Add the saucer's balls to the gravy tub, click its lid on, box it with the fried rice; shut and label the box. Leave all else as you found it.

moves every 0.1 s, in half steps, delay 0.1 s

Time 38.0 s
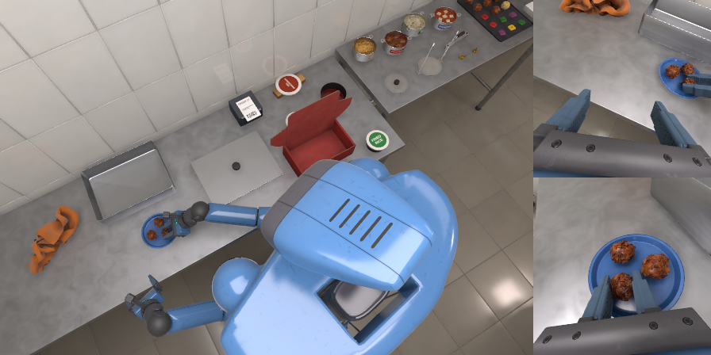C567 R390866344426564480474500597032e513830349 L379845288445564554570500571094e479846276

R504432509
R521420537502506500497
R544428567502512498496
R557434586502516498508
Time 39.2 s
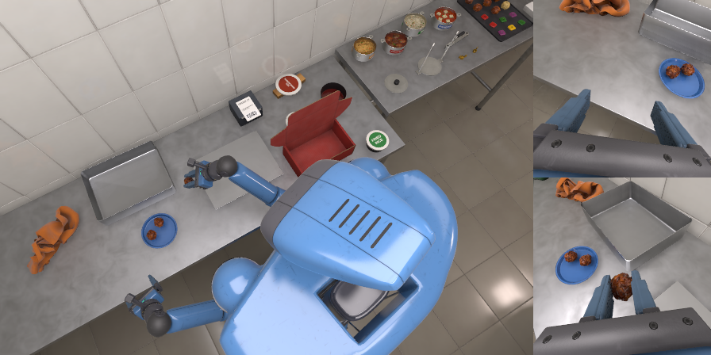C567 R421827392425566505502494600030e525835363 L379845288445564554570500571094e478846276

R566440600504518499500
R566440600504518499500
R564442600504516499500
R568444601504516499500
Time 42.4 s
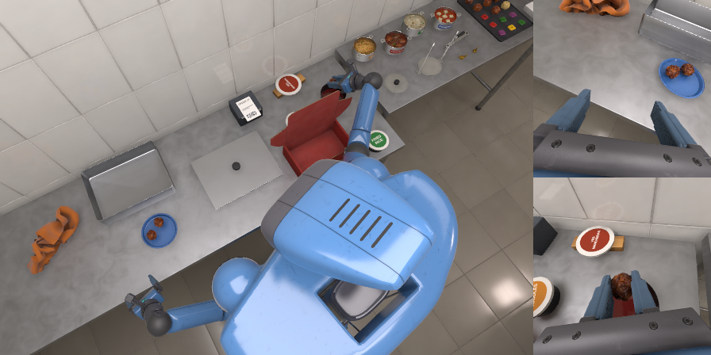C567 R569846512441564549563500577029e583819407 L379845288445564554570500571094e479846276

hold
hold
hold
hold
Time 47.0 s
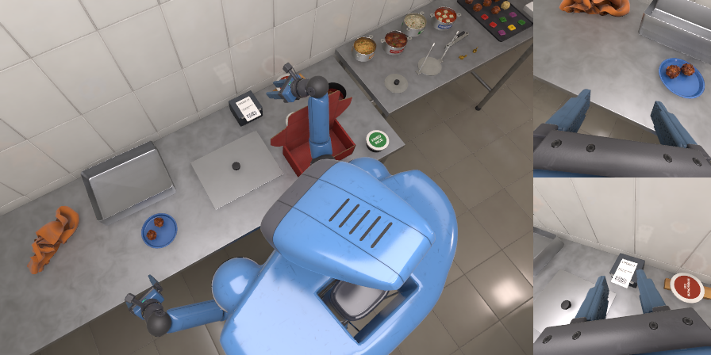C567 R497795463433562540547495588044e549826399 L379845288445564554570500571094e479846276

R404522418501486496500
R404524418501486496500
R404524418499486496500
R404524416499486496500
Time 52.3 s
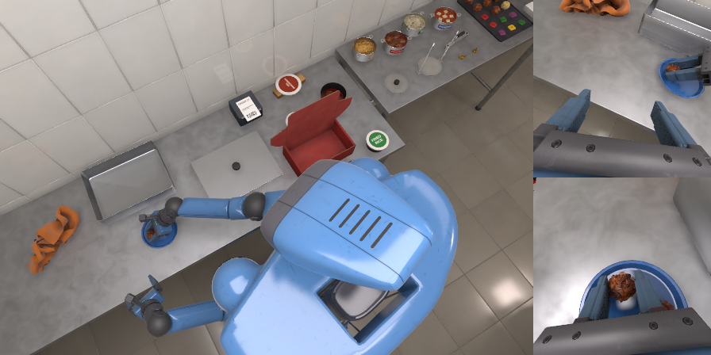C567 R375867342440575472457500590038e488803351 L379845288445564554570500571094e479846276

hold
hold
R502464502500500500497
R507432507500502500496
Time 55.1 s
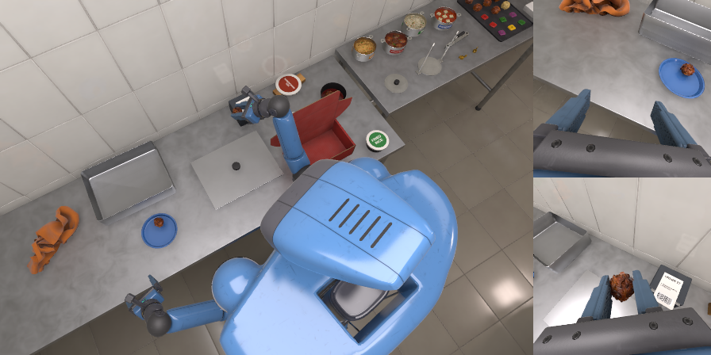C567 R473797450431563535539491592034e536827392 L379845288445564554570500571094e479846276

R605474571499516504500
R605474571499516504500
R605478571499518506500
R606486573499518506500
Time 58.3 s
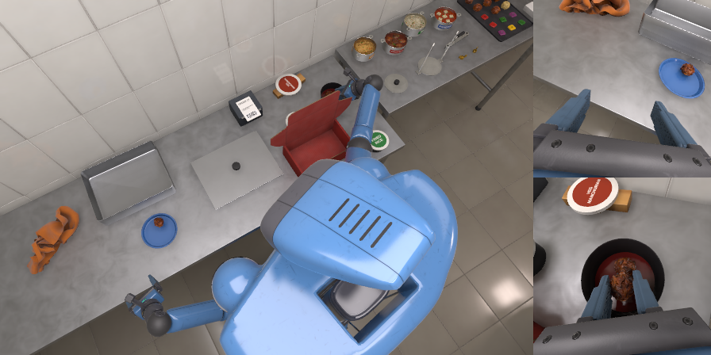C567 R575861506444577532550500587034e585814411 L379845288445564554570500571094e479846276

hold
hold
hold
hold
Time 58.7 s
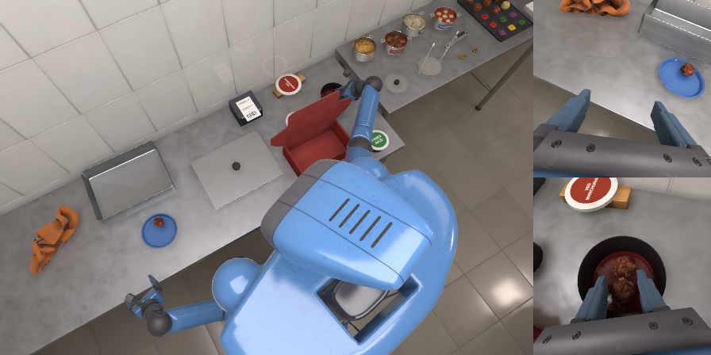C567 R575862506445577532550500587045e585814411 L379845288445564554570500571094e479846276

hold
hold
hold
R500462500
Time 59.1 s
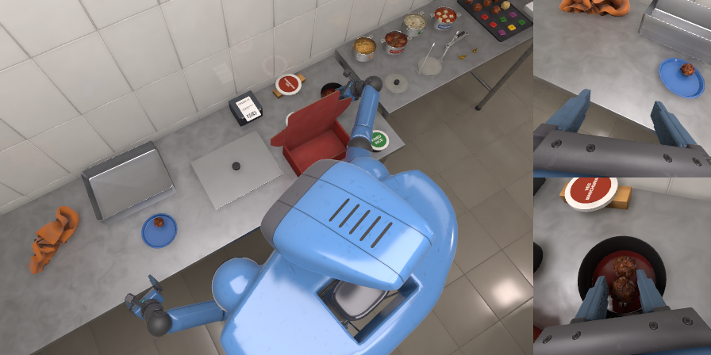C567 R575862506445577532550500587045e585814411 L379845288445564554570500571094e479846276

R493422503502498502500
R466398508504484513500
R437392510503468525500
R424388512504462533500
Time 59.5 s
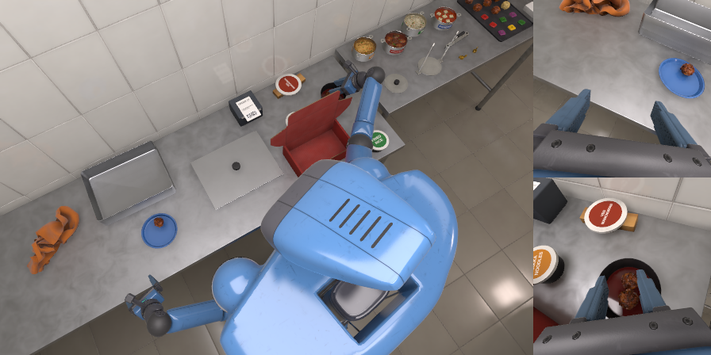C567 R568842508434570526539502592045e585808416 L379845288445564554570500571094e479846276

R420388511506462534500
R421390507503466525500
R424392504501470516500
R425392500500476510500
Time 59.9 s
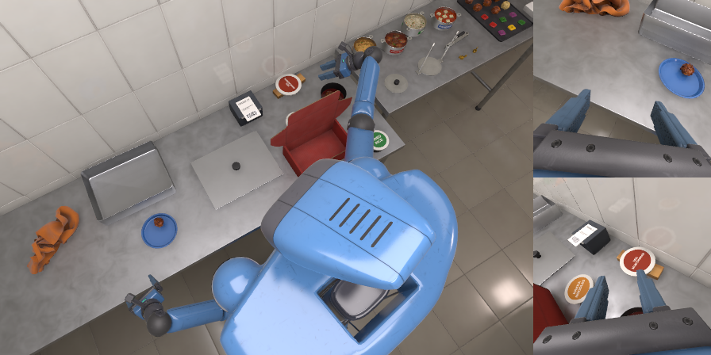C567 R551817510417555508513505599045e583790427 L380845288445564554570500571094e479846276

R423394497499478506500
R418404494499478504500
R408412493500480502500
R396432492503486496500
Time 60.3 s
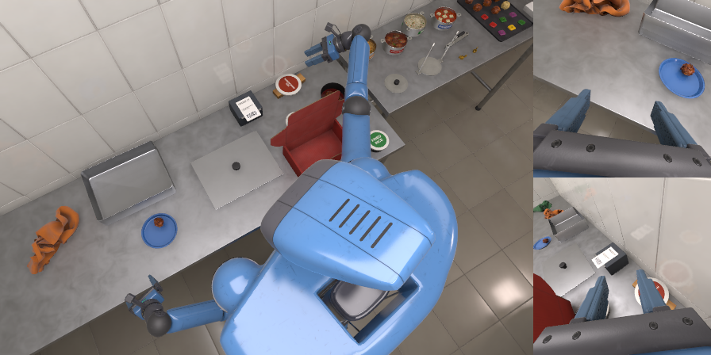C567 R532796509415553494497506600045e574774433 L379845288445564554570500571094e479846276

R387450493506492491500
R382468490506496489500
R378478487506496491500
R377486483506496491500
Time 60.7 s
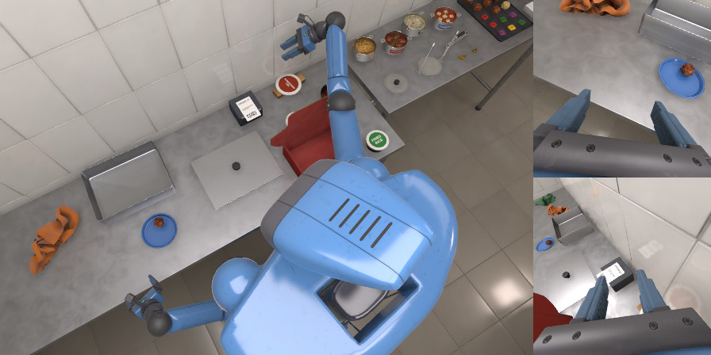C567 R506788507420559492492502600045e559773434 L379845288445564554570500571094e479846276

R379490475506498491500
R381494461502498490500
R385500450498496489500
R389502440494496489500
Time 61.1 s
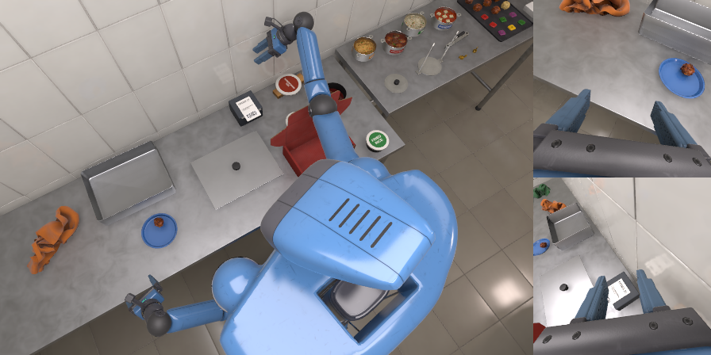C567 R480787499425566491490502599045e543775431 L379845288445564554570500571094e479846276

R392506435492496488500
R395506431494496489500
R395506429494498489500
R395506429492498488500
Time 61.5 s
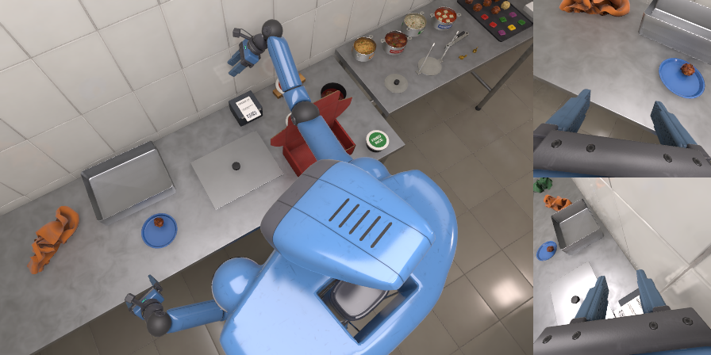C567 R456788484432571486488508599045e528777425 L379845288445564554570500571094e479846276

R395506431492496490500
R395506431494496491500
R397508429494496489500
R401512422494496489500
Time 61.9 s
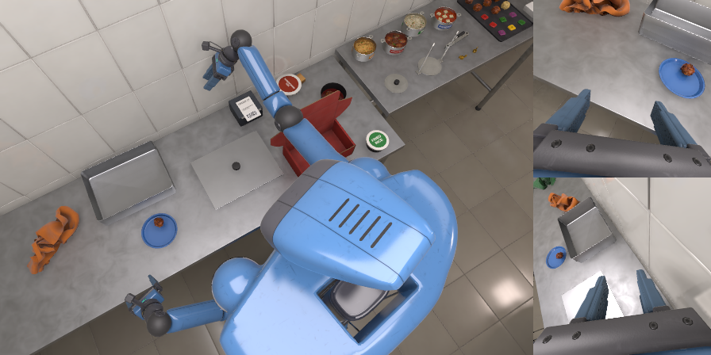C567 R433790468438576480486515598045e513770418 L379845288445564554570500571094e479846276

R408518415494498491500
R422530408
R437540402502500502500
R452552399505500507500
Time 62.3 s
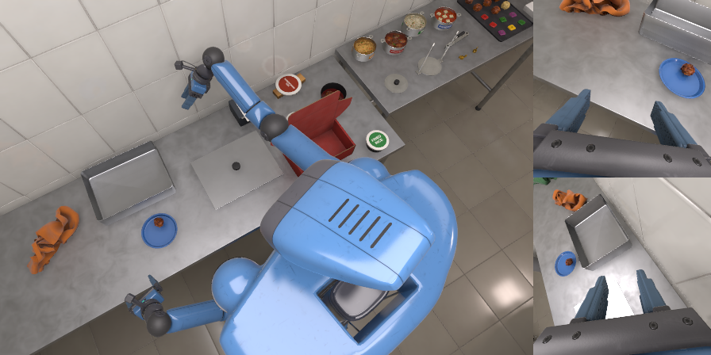C567 R415797448441578478485517597045e503777408 L379845288445564554570500571094e479846276

R463558395504500509500
R468560392504498509500
R468558392504498509500
R468558392504500509500
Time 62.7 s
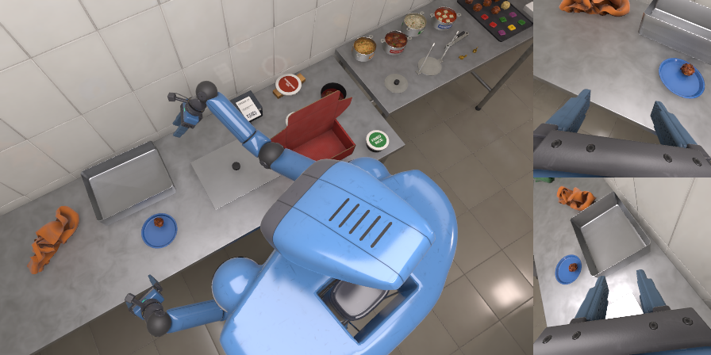C567 R407810425436575480484512598045e502800393 L379845288445564554570500571094e479846276

R468560392503500507500
R467560394503500507500
R467558394504500509500
R467558394504500509500
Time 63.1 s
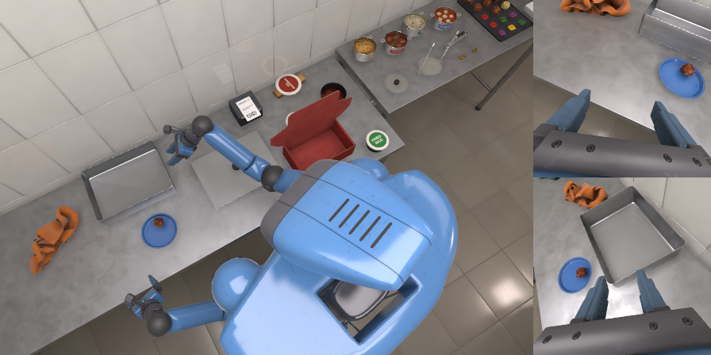C567 R400823401432571483484508598045e504814377 L379845288445564554570500571094e479846276

R467558394505500507500
R468560392505500507500
R468558392504500509500
R469558394504500509500
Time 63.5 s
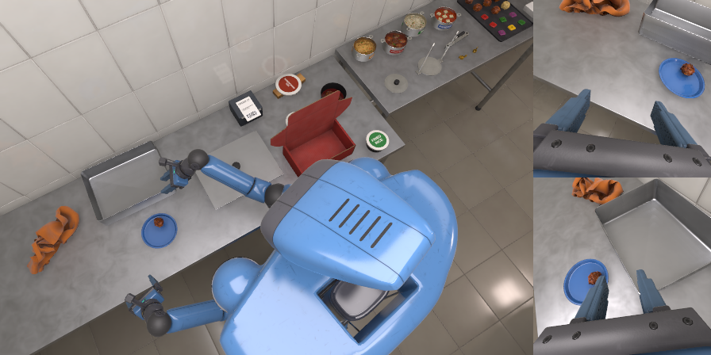C567 R393836377428568485483504599045e507823363 L379845288445564554570500571094e479846276

R469558396505498507500
R473550409503498507500
R479540427503500507500
R489522459
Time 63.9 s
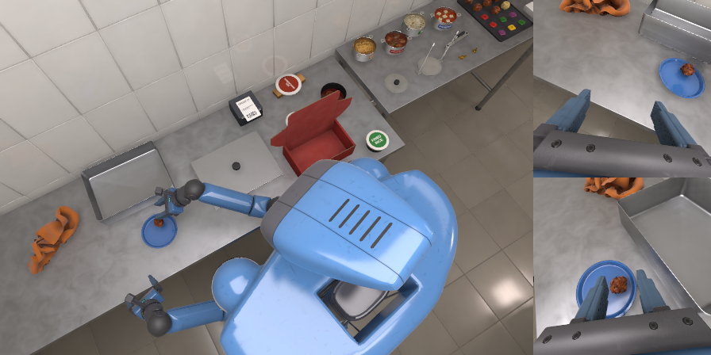C567 R387847357425565487483500598045e508826353 L379845288445564554570500571094e479846276

R496506487
hold
hold
hold
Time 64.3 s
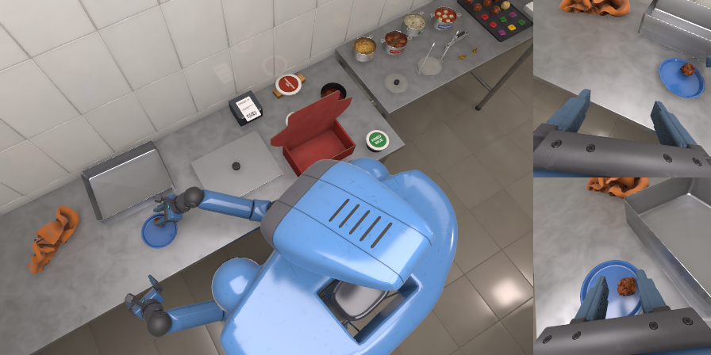C567 R386848356424564487483500599045e508826352 L379845288445564554570500571094e479846276

hold
R492526498
R484554497
R482558497498500500500
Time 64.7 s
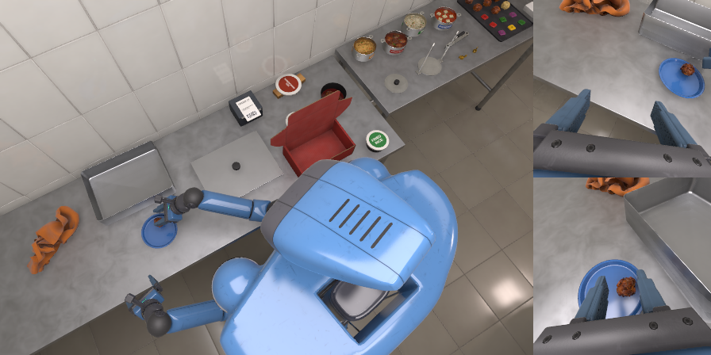C567 R384854356425564487483500599045e507825352 L379845288445564554570500571094e479846276

R484548497
R490538498
R494528499
R496522499
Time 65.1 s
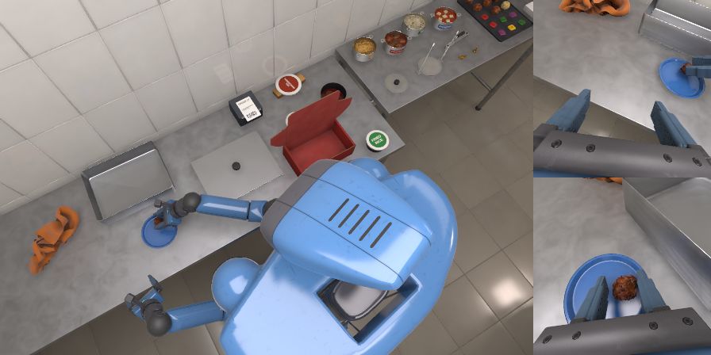C567 R381863355425564487483500599045e505823353 L379845288445564554570500571094e479846276

R496522499
R498514500
hold
hold
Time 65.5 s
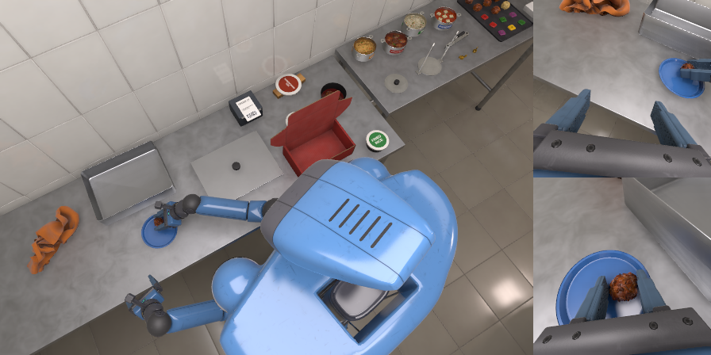C567 R381866355425564487483500599045e504823353 L379845288445564554570500571094e479846276

R502500500500500500497
hold
hold
R500500500500500500496
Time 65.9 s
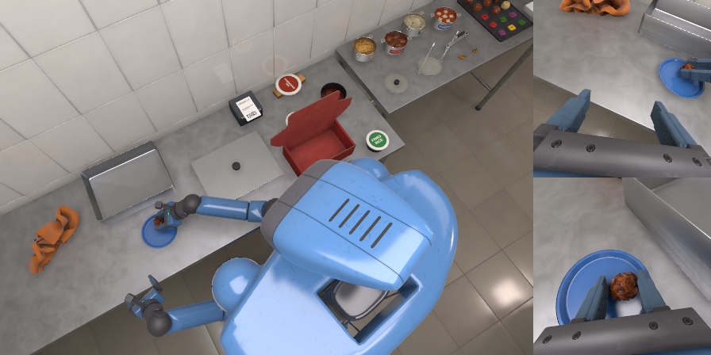C567 R381866355425564487483500599042e505823353 L379845288445564554570500571094e479846276

R500500500500500500497
hold
R500498500500500500497
hold
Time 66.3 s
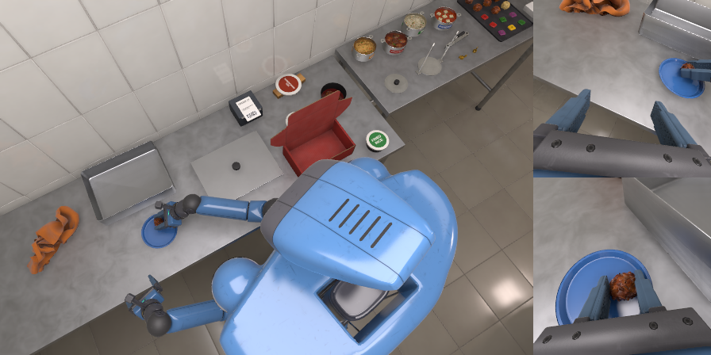C567 R381866355425564486483500599036e504823353 L379845288445564554570500571094e479846276

R500498500500500500497
hold
hold
R500500500500500500497
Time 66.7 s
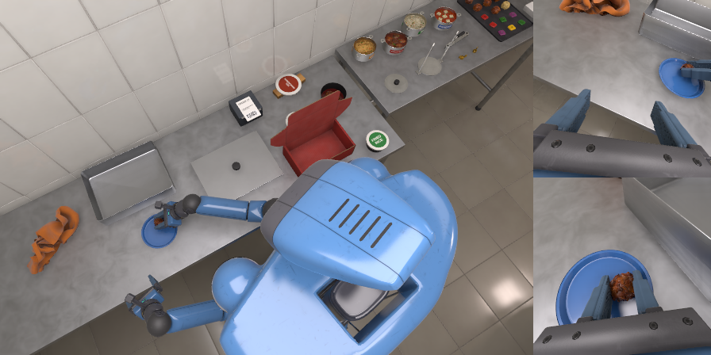C567 R381866355425564486483501599033e504823353 L379845288445564554570500571094e479846276

hold
hold
hold
R500500500500500500497
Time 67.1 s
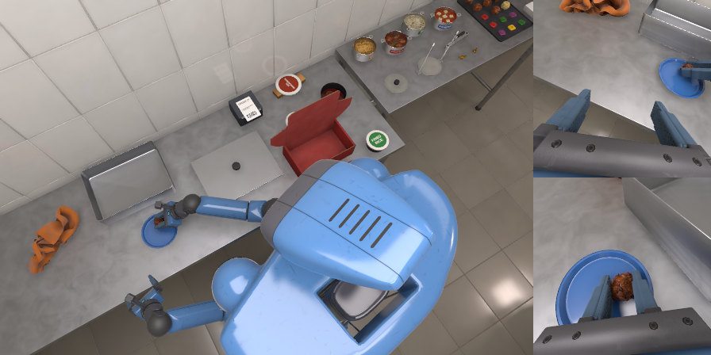C567 R381866355425564486483501599032e504823353 L379845288445564554570500571094e479846276

R500500500500500500496
R500500500500500500508
hold
R500500500500500500508
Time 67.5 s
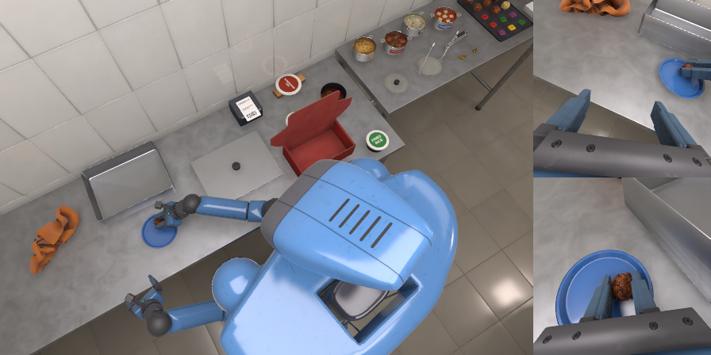C567 R381866355425564486483500599030e504823353 L379845288445564554570500571094e479846276

hold
hold
hold
hold
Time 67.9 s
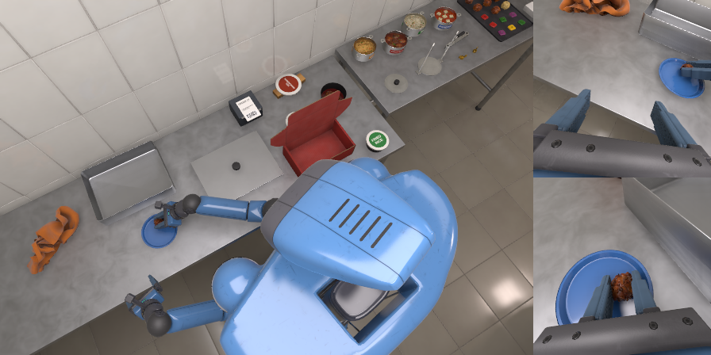C567 R381866355425564487483500599030e504823353 L379845288445564554570500571094e479846276

hold
hold
R502464500
R509432504
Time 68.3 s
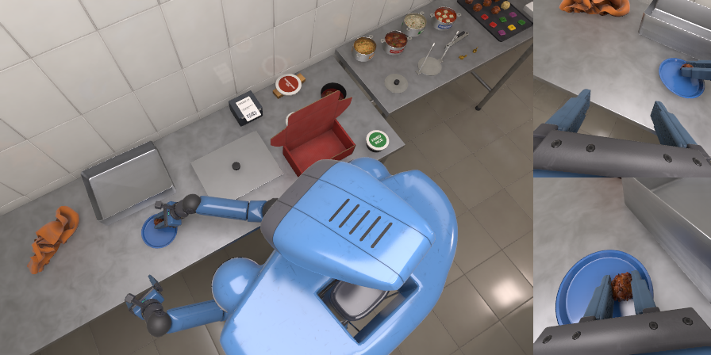C567 R381863355424564487483500598029e505823353 L379845288445564554570500571094e479846276

R541426520500500502500
R576436537499502506500
R598446549498502508500
R606452555498502510500
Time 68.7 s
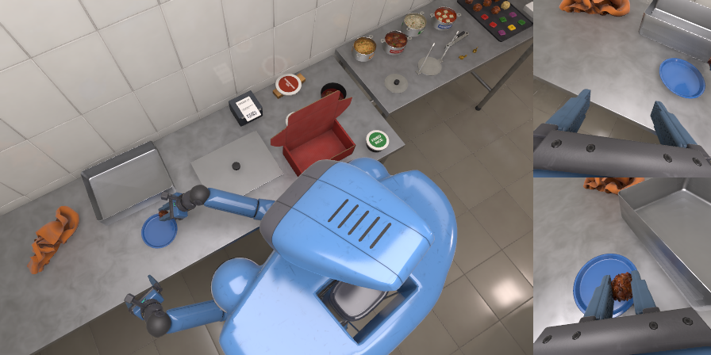C567 R395849362422562487484500599029e517832354 L379845288446564554570500571094e478846276

R608454555498502510500
R608456555498502508500
R608456555500502508500
R606456555500502508500
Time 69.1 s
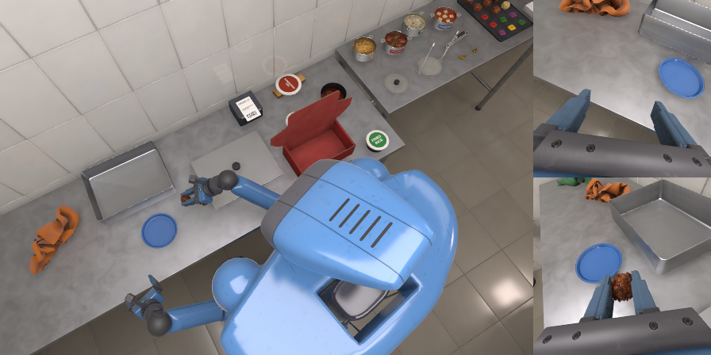C567 R419839374418556488486500599029e535840356 L379845288446564554570500571094e479846276

R608456555498502508500
R608456555498502508500
R608454555498502510500
R608454555498502510500
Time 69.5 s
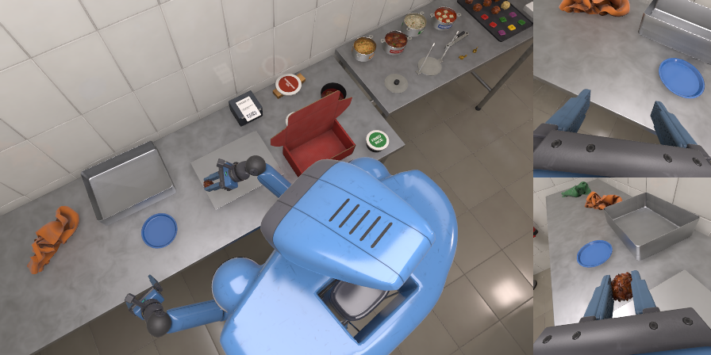C567 R443829386414550489488500599029e548844356 L379845288446564554570500571094e479846276

R608456555498504508500
R608456555498504508500
R607454557500502508500
R607454557500502508500
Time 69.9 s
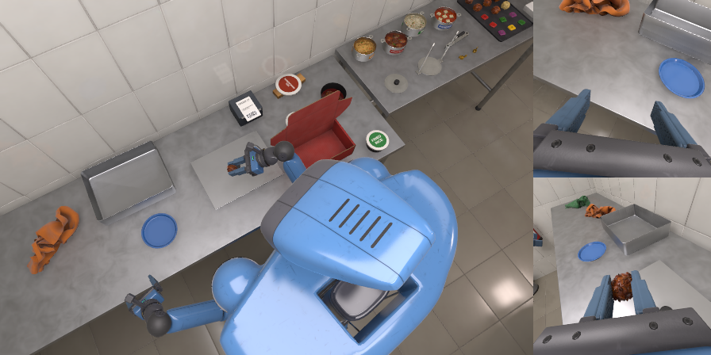C567 R467819398411545491490499599029e556845356 L379845288446564554570500571094e479846276

R607456557498502510500
R607460557498502510500
R611468560501506506500
R612478564502512502500
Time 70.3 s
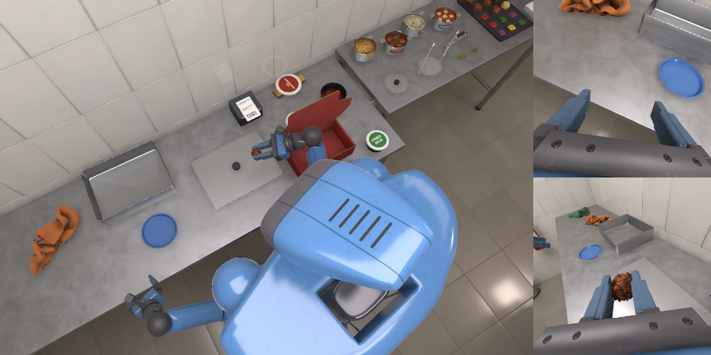C567 R491811410408539494493499600029e560845360 L379845288446564554570500571094e479846276

R614492567504520499500
R615504569505526497500
R615514569505528495500
R615518571505528493500
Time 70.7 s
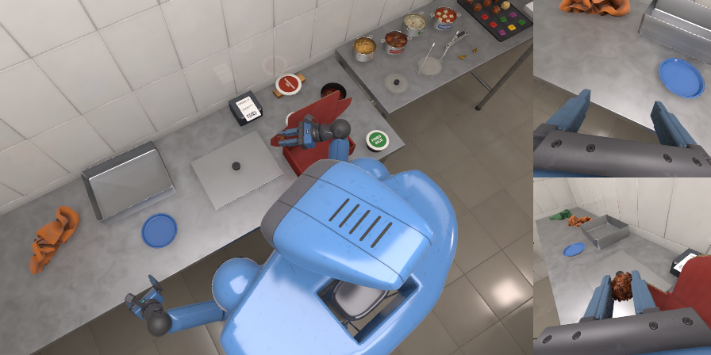C567 R516811425409541511510496599029e566844363 L379845288446564554570500571094e479846276

R617518571507528493500
R617518571507530493500
R619518572507530493500
R619518572505530493500
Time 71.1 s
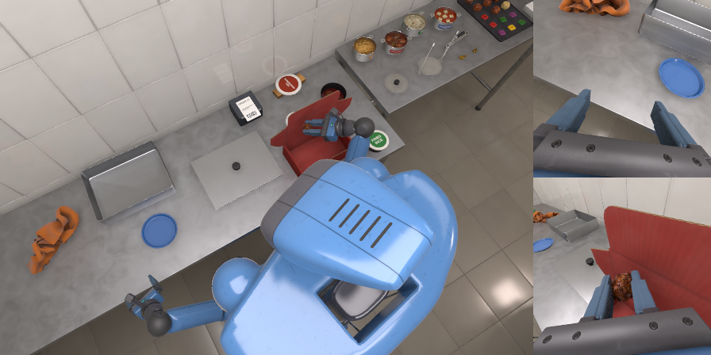C567 R541815440416544532530490595029e572843365 L379845288445564554570500571094e479846276

R619518572505530493500
R619516570507530493500
R621516570505528493500
R621516570502528492500
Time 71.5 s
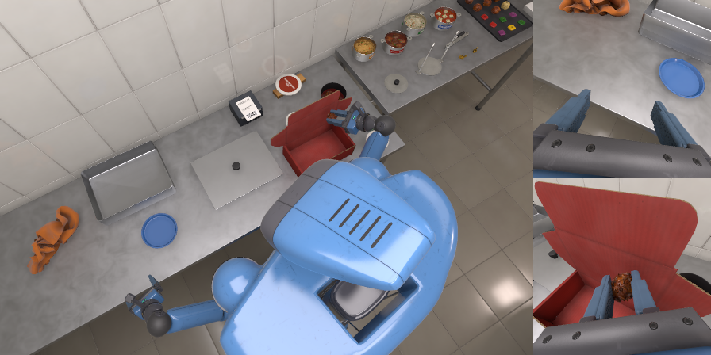C567 R567818454427546550549484586029e579841370 L379845288446564554570500571094e479846276

R621514568500524492500
R619514568498522491500
R603518579494516491500
R578526592490508490500
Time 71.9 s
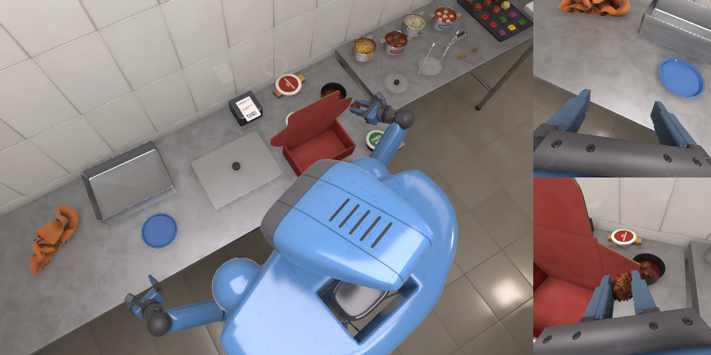C567 R591822469438552559560483578029e589835380 L379845288445564554570500571094e479846276

R528534599484490489500
R479542600477474492500
R445552593479474494500
R427560586482484497500
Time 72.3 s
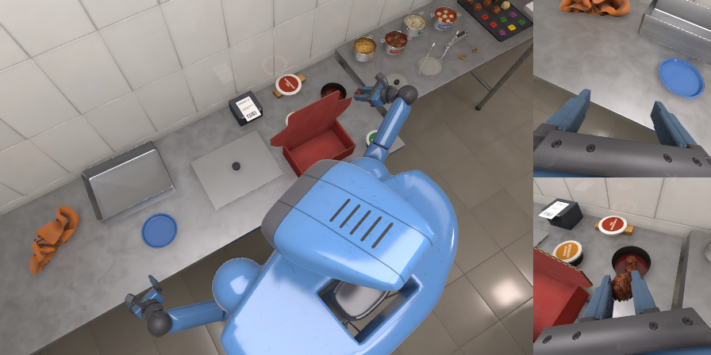C567 R590831490434563541547492588029e594822399 L380845288445564554570500571094e479846276

R415566571488496500500
R413568559493506503500
R424560545497510504500
R443546534498508502500
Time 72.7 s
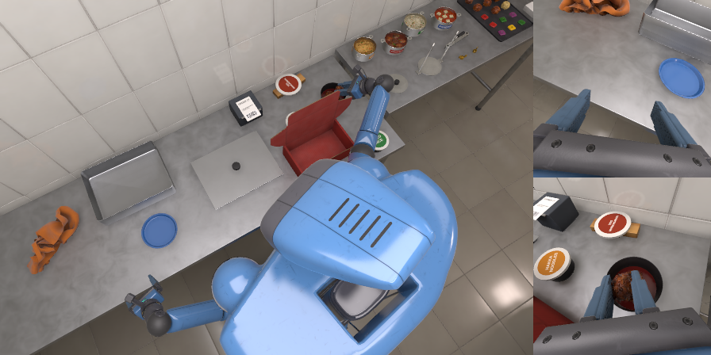C567 R572845503433564538548499588029e586819406 L379845288445564554570500571094e479846276

R468528518
R489510506
R498502502500502502500
R500498500
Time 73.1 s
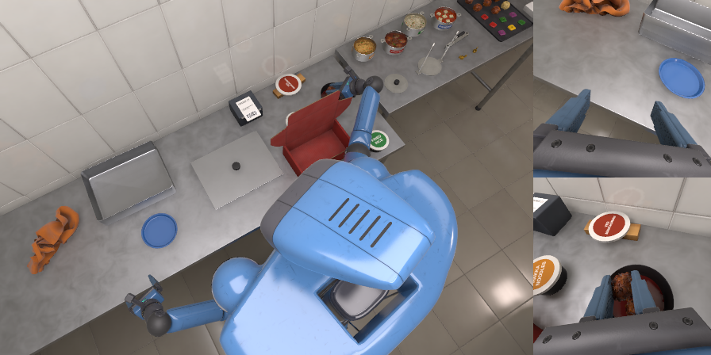C567 R568849506434564539550500587029e584819407 L379845288445564554570500571094e479846276

R500498498500500500500
hold
R500502500
R500518500
